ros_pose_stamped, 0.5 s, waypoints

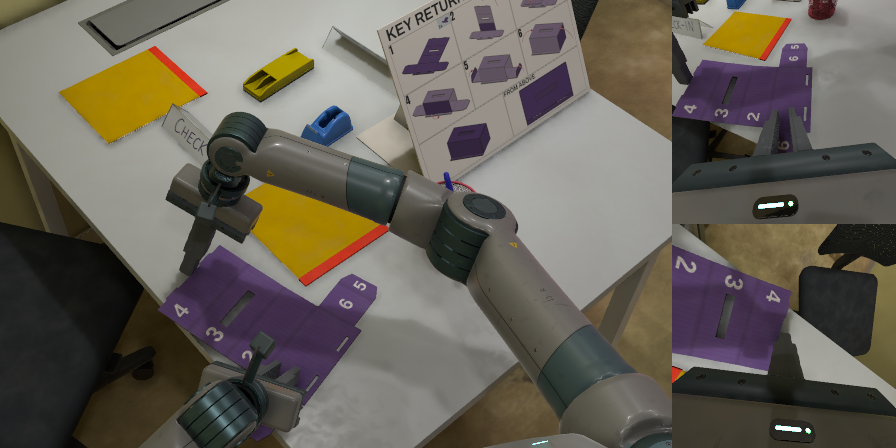R 778 -18 33, 10 35 -93, 78 55 29, 0. L 542 -56 19, 44 -54 -72, -77 -63 0, 18. Camera -63 219 1142, 55 -33 -77, -51 -86 1
right_pose: {position: {x: 0.7776, y: -0.0179, z: 0.0326}, orientation: {x: -0.439, y: -0.879, z: -0.184, w: 0.033}}
right_gripper: {position: 0.0000}
left_pose: {position: {x: 0.5415, y: -0.0558, z: 0.0194}, orientation: {x: 0.837, y: -0.397, z: 0.341, w: 0.160}}
left_gripper: {position: 0.0180}

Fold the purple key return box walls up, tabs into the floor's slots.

right_pose: {position: {x: 0.7710, y: -0.0252, z: 0.0629}, orientation: {x: -0.509, y: -0.831, z: -0.202, w: 0.097}}
right_gripper: {position: 0.0002}
left_pose: {position: {x: 0.5415, y: -0.0555, z: 0.0068}, orientation: {x: 0.843, y: -0.396, z: 0.330, w: 0.155}}
